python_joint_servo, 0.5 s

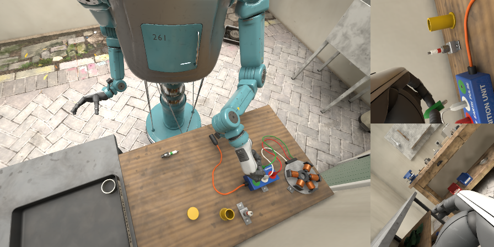R joints -35 4 5 76 54 61 71, 190 -433 744, 99 -17 1, -17 -98 -7, 96, tips 15 -12 123, 21 106 124, 4 106 125. L joints 29 19 -38 98 -36 -83 6, 549 290 887, 17 83 -53, -98 17 -5, 1, tips 18 -35 106, 19 -56 108, 7 -45 62. Torso joints 322. Base. Camera 661 -16 1460, -47 8 -88, 8 100 5
right.servo_j([-0.616, 0.078, 0.086, 1.329, 0.948, 1.061, 1.232])
right.gripper.move(0.096)
right.move_thumb(0.015, -0.012, 0.123)
right.move_index(0.021, 0.106, 0.124)
right.move_middle(0.004, 0.106, 0.125)
left.servo_j([0.498, 0.329, -0.664, 1.704, -0.624, -1.456, 0.107])
left.gripper.move(0.001)
left.move_thumb(0.018, -0.035, 0.106)
left.move_index(0.019, -0.056, 0.108)
left.move_middle(0.007, -0.045, 0.062)
torso.move(0.322)
base.move(0.000, 0.000, 0.000)

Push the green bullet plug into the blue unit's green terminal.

left.servo_j([0.586, 0.290, -0.779, 1.410, -0.787, -1.335, 0.134])
left.gripper.move(0.000)
left.move_thumb(0.020, -0.057, 0.092)
left.move_index(0.023, -0.035, 0.092)
